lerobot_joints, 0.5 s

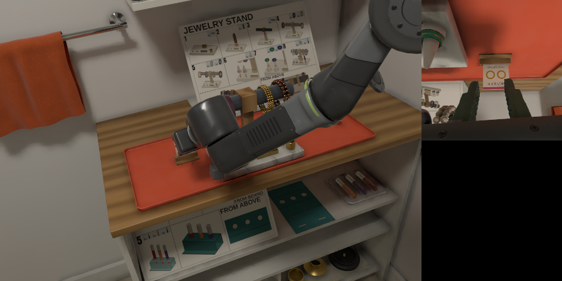R joints -73 30 99 -68 32 94, 357 514 88, 63 37 -69, -53 85 -3, 33. Torso joints 253. Base. Camera -316 320 569, 81 18 -56, 15 -98 -11
{"j1.pos": -72.9, "j2.pos": 30.0, "j3.pos": 98.9, "j4.pos": -67.9, "j5.pos": 31.9, "j6.pos": 94.4, "grip.pos": 30, "t1.pos": 252.8, "forward.pos": 0.0, "left.pos": 0.0, "turn_left.pos": 0.0}

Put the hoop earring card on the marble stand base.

{"j1.pos": -72.0, "j2.pos": 34.5, "j3.pos": 97.7, "j4.pos": -82.2, "j5.pos": 33.8, "j6.pos": 111.9, "grip.pos": 30, "t1.pos": 252.8, "forward.pos": -0.1, "left.pos": 0.1, "turn_left.pos": 0.0}
